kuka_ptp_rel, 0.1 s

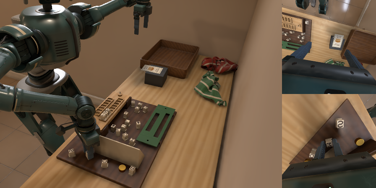R joints 104 64 -123 111 -92 68 169, 407 -314 40, 0 0 -100, -84 54 0, 26. L joints 122 63 -87 113 -63 112 -124, 356 278 334, 0 0 -100, 0 100 0, 110. Torso joints 361. Base. Camera 781 -811 715, -29 78 -55, 92 38 6

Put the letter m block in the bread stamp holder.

R: PTP_REL {A1 -0.05, A2 -0.02, A3 0.03, A4 -0.07, A5 0.01, A6 0.00, A7 -0.54}
R: GRIP(0.0)
